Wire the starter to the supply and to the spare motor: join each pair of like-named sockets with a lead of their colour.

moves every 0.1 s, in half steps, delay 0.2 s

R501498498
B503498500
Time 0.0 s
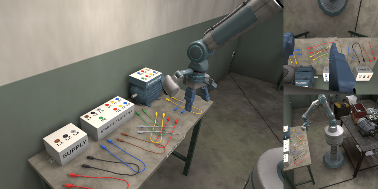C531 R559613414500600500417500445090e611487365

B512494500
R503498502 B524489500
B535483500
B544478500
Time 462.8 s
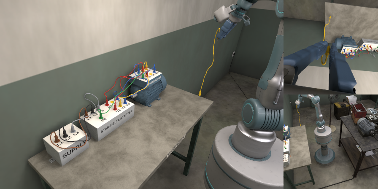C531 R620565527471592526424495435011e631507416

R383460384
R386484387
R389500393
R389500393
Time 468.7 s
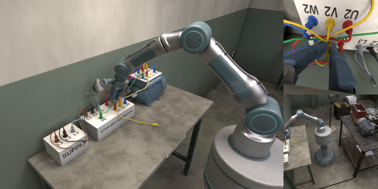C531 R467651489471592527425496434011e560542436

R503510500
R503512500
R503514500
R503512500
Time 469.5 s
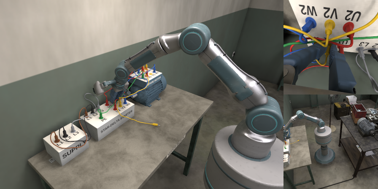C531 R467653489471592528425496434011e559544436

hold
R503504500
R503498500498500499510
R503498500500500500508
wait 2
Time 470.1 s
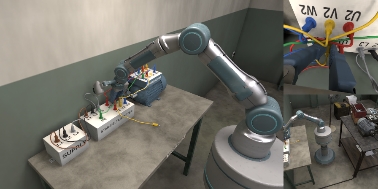C531 R467653489471592527424496435011e559544436

R504494501
R498490506501500498500
R491488513503500495500
R488492514503500495500
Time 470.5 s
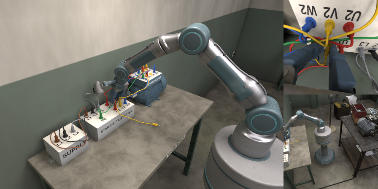C531 R467653489471592528425496434019e559544436

R491496513502500497500
R497496508503500500500
hold
hold
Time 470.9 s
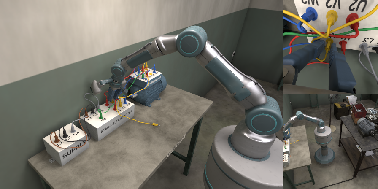C531 R465652492474592529424500434018e557546437

R504496501500500500482
hold
hold
hold
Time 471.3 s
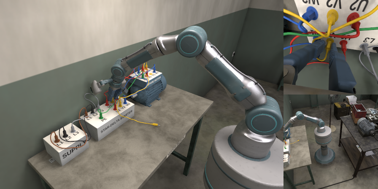C531 R465652492474592530424500434014e557547437

hold
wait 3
R504502501499500502500
R503506500498500503500
R503512500
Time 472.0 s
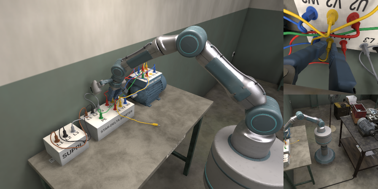C531 R465652492474592530424500434013e557547437

R504520498
R504530498
R505536496
hold
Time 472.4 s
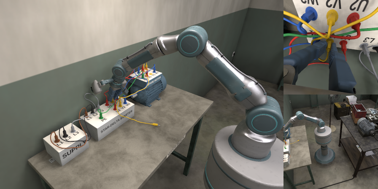C531 R465653492472591529424498435013e557547438

R507526497
R506516499
R506506499
R506500499
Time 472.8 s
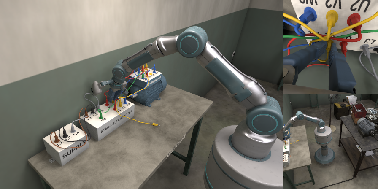C531 R465654492472591530425498434013e556547438

R504496498
R504496498500500500500
hold
hold
R503496500500500500510
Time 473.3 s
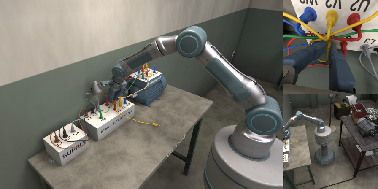C531 R465654492473592529424498434013e557547438

R503496500500500500506
hold
hold
R504496501
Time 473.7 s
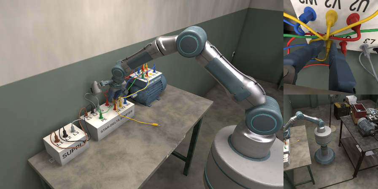C531 R464654492473592529425498434021e556547437

R504492498
R505486496
R508472491
R511458488
R516442484
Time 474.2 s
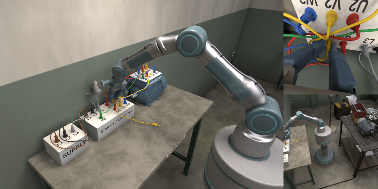C531 R465653492473592529424498435019e557546437

R519432484
R515416486
R515408489
R529424483498498499500
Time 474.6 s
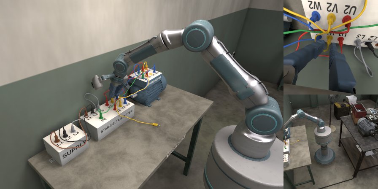C531 R467642489472592529424498434019e562539434

R549450478495496497500
R582476469490488490500
R609490459483480483508
R624502452477474477500
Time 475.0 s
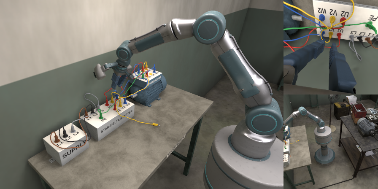C531 R473627485473592528425498433019e570530430

R626510449472470473500
R625520450469468471500
R624526452468466468500
R621538452467464467500
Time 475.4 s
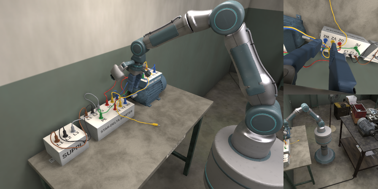C531 R498627475483598509438497421027e583522428

R619548456467464467500
R607566462468464468500
R591584471470466469500
R560604483471470472500
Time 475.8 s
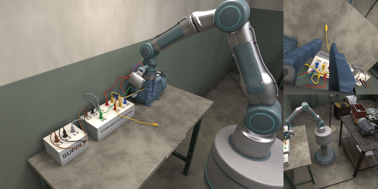C531 R523635465506599485459488410027e586521431

R531612497476474476500
R505600506482480480500
R493576507489486488500
R491548506
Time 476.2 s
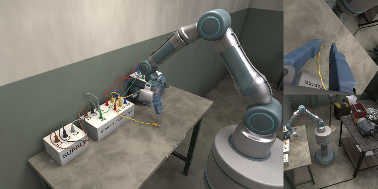C531 R536656462529590469477475406027e573533442

R495526504
R498510503
hold
hold
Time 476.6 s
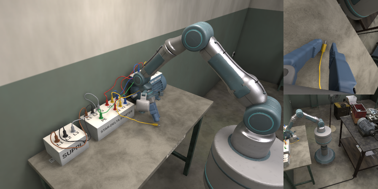C531 R534668463537587466481471406027e565544447

hold
hold
R506510499499500502495
R508522499
R506528499500498500500
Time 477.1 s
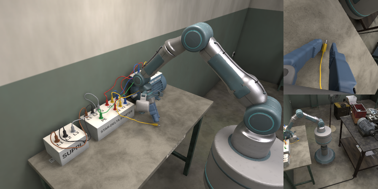C531 R533669463536587466481471406027e564545448

R503526500
R503520502500500500491
R504514505
hold
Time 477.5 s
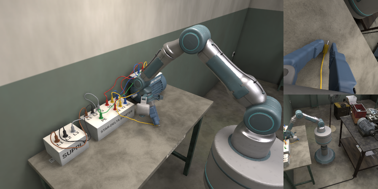C531 R534675463537587466482471406022e562548449

R503500500500498500500
R504496501502490494500
R505496503500480486500
R503496507500470478500
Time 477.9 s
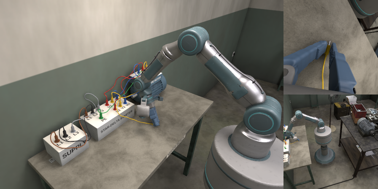C531 R534677464537587466482471406013e562549450

R505496511504462473500
R508496510506458470500
R508494510509458470500
R505496511511460471500
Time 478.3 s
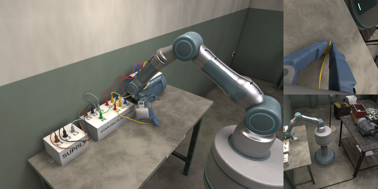C531 R535676465555580476497473404013e555556447

R505496511515460471500
R505496511518460471500
R503496509521460473500
R503496509525460478500
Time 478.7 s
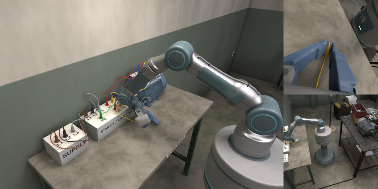C531 R535675468575566502521479405013e546564440

R501498508530464482500
R501498508527470485500
R501498506521476490500
R502498504513484495500
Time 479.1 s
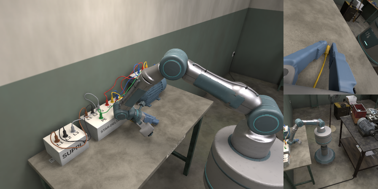C531 R535675470580549534545490411013e540569430

R503498502509492497500
R504502501
R504504501
hold
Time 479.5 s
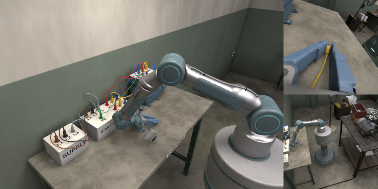C531 R534675471577539550555497417013e538572425

hold
hold
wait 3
R503500500499500502493
R503500500499500502493
